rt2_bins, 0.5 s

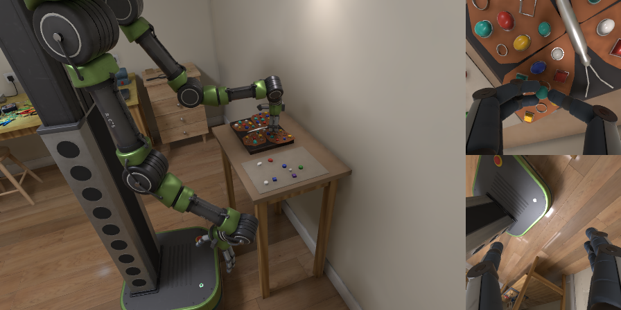R 257 -248 631, -29 8 -95, 73 -63 -28, 126, tips 0 -75 146, 12 74 147, -12 74 147. L 607 238 824, -6 -13 -99, 40 90 -14, 10, tips 0 14 129, 12 -13 131, -12 -13 131. Base. Camera 329 -868 1505, 5 81 -58, 99 -12 -9

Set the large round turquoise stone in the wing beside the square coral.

0 128 128 128 128 128 128 0 128 128 128 128 128 128 128 128 128 129 128 119 129 127 128 240 128 128 128 128 128 128 128 128 128 128 128 128
